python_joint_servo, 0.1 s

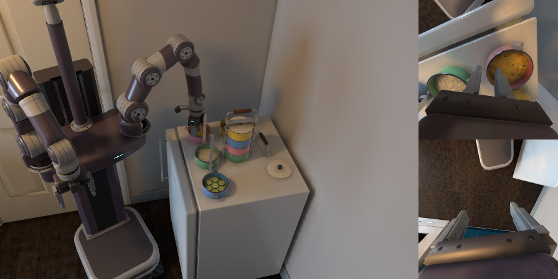R joints -11 -2 10 127 0 45 11, 321 -137 283, 0 0 -100, 0 100 0, 94. L joints 90 28 26 117 -3 9 -46, 59 491 81, -1 0 -100, -66 75 1, 31. Torso joints 788. Base. Camera 1173 -200 1303, -59 41 -70, 54 84 4
right.servo_j([-0.193, -0.036, 0.169, 2.220, 0.000, 0.789, 0.193])
right.gripper.move(0.094)
left.servo_j([1.570, 0.490, 0.456, 2.034, -0.046, 0.161, -0.806])
left.gripper.move(0.031)
torso.move(0.788)
base.move(0.000, 0.000, 0.000)

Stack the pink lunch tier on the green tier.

left.servo_j([1.564, 0.536, 0.478, 2.005, -0.061, 0.122, -0.786])
